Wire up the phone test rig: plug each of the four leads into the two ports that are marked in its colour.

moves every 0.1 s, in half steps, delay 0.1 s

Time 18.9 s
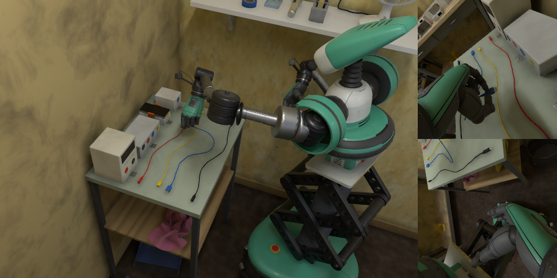C543 R607746565508525404439577515096t515488623i521606624m504606625r487607622l472604602e683767586 L494759543496600501533501594002t518466606i518442608m506456565r490458557l479459552e525688490

L482538425
L489538444
L496530465
L500518482
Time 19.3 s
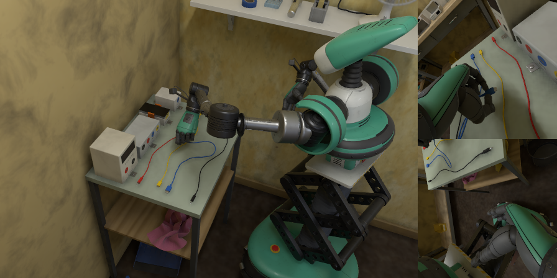C543 R607746565508525404439577515096t515488623i521606624m504606625r487607622l472604602e683767586 L491767528496600500533501594002t518466606i518442608m506456565r490458557l479459552e524691477

hold
L501502498i501505497
L500500500
hold
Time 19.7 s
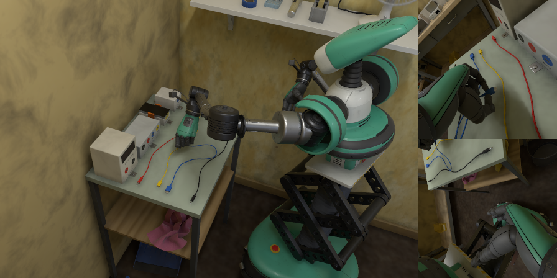C543 R607746565508525404439577515096t515488623i521606624m504606625r487607622l472604602e683767586 L491769527496600500533501594002t518466606i518442608m506456565r490458557l479459552e524692475

hold
L488498505
L473498511
L456498518
